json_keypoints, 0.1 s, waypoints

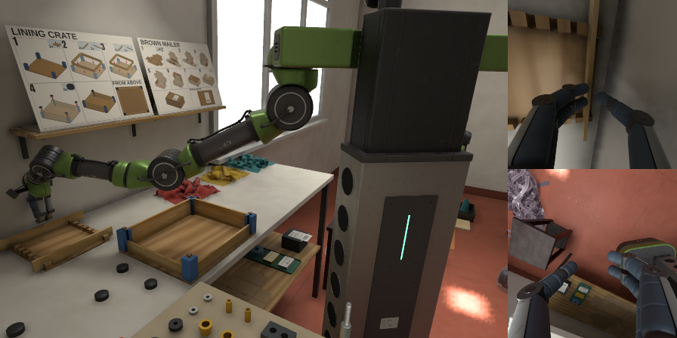R 376 -472 97, 8 -1 -100, -99 11 -8, 44, tips 0 -31 146, 12 30 146, -12 30 146. L 252 979 73, 14 17 -97, 61 76 22, 11, tips 0 15 145, 12 -13 146, -12 -13 147. Base. Camera -772 428 553, 94 -13 -31, -13 -99 2
{"right": {"points": [366.3, -471.0, 216.9, 407.9, -475.6, 100.0, 344.9, -468.9, 94.6], "thumb": [0.0, -30.9, 145.6], "index": [11.5, 29.8, 146.4], "middle": [-11.5, 29.8, 146.4]}, "left": {"points": [235.2, 958.5, 189.9, 261.4, 991.2, 76.4, 242.6, 967.5, 69.4], "thumb": [0.0, 14.7, 145.4], "index": [11.5, -13.4, 146.2], "middle": [-11.5, -13.5, 146.8]}, "base": [0.0, 0.0, 0.000]}

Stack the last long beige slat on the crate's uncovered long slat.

{"right": {"points": [365.9, -470.4, 217.6, 408.0, -474.7, 100.8, 344.5, -468.4, 95.2], "thumb": [0.0, -31.1, 145.9], "index": [11.5, 30.4, 146.9], "middle": [-11.5, 30.4, 146.9]}, "left": {"points": [237.3, 958.8, 173.9, 263.5, 991.5, 60.3, 244.7, 967.8, 53.4], "thumb": [0.0, 13.3, 144.2], "index": [11.5, -12.6, 146.0], "middle": [-11.5, -13.4, 146.9]}, "base": [0.1, -0.2, -0.001]}
